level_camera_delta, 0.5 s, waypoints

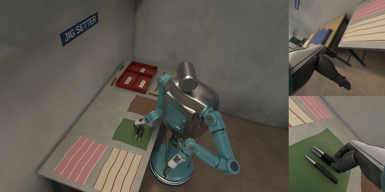R 30 1247 990, 0 100 0, -96 -1 27, 9, tips 15 35 124, 21 58 125, 5 59 125. L 242 1129 590, 0 100 0, 79 0 61, 96, tips 15 12 123, 21 -106 124, 4 -106 125. Base. Camera 1292, 4 66 75, 100 -6 0

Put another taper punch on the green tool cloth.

R508505497499501499491t501518494i499488496m500493497 L500500500 B500500500
